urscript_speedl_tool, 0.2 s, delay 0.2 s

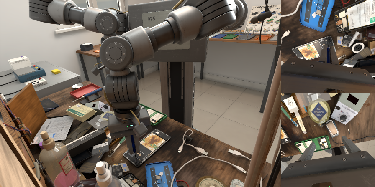R -120 333 637, 0 100 0, -69 0 73, 88. L -63 381 370, 0 100 -1, -98 0 -20, 8. Base. Camera 425, -5 47 88, 99 11 0

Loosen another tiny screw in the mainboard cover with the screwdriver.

speedl(in_tool([0.000, 0.000, 0.000, 0.00, 0.00, 0.00]), a=5) # right
rq_move(51) # right
speedl(in_tool([0.000, 0.000, 0.000, 0.03, 0.00, -2.22]), a=5) # left
rq_move(255) # left
set_base([0.000, 0.000, 0.00])
